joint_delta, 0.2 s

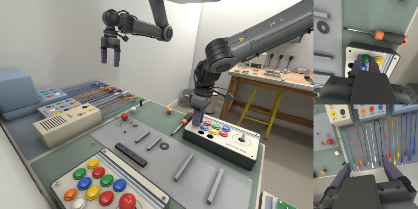R joints -31 -6 8 136 8 -95 -19, 275 -289 223, 17 0 -99, 0 -100 0, 94. L joints 42 49 -98 107 -51 -41 45, 252 226 65, 0 0 -100, -100 0 0, 25. Torso joints 653. Base. Camera 750 375 400, -71 -51 -48, -60 80 4

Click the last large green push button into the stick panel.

L500500500500500500500513 B500500500
